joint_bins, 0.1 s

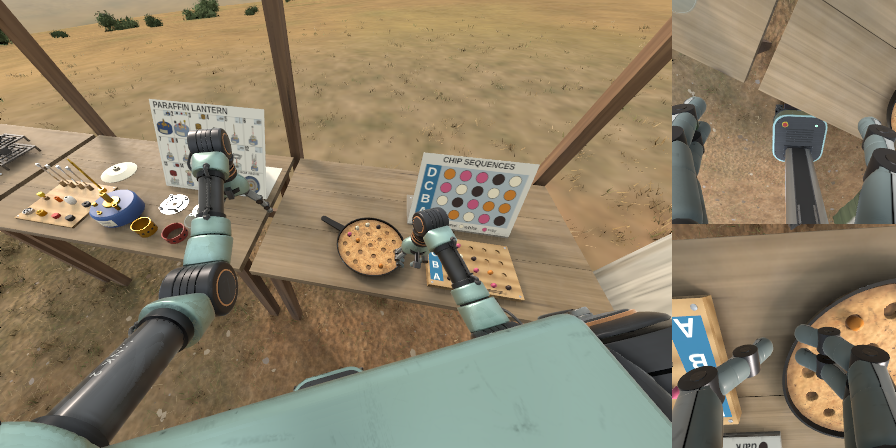R joints 2 22 98 22 -100 -63, 430 -352 84, 0 0 -100, 41 91 0, 19, tips 0 -18 146, 12 17 147, -12 17 146. L joints 49 -10 65 -8 -114 95, 628 151 267, 0 0 -100, 0 -100 0, 126, tips 0 75 145, 12 -74 147, -12 -74 147. Torso joints 859. Base. Camera 127 -19 793, 59 -14 -79, -23 -97 0

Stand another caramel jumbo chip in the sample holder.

133 115 124 115 127 126 38 128 128 128 128 128 128 128 128 128 128 128 128 128 128 128 255 128 128 128 128 128 128 128 128 128 128 128 128 128
